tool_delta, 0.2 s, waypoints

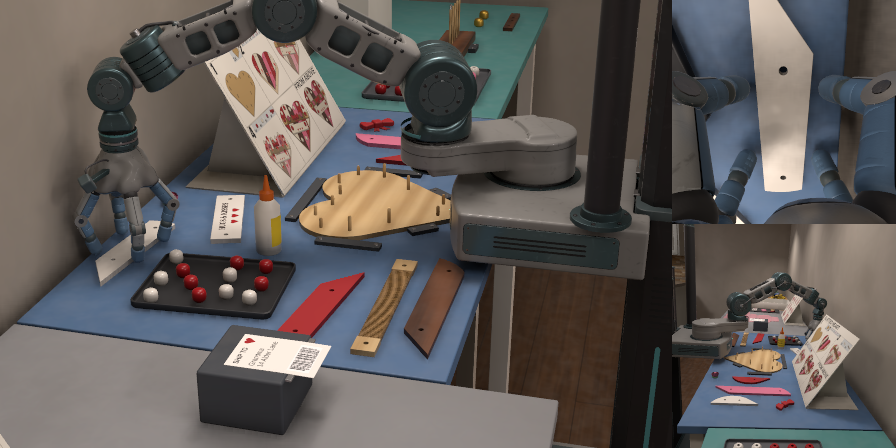R -346 760 1627, 1 100 1, -39 0 92, 90, tips 0 -54 158, 55 0 158, 0 55 158, -55 0 158. Base. Camera 783, -1 41 91, 100 1 0

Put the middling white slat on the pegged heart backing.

R500500504t500500500i500500500m500501500r499500500
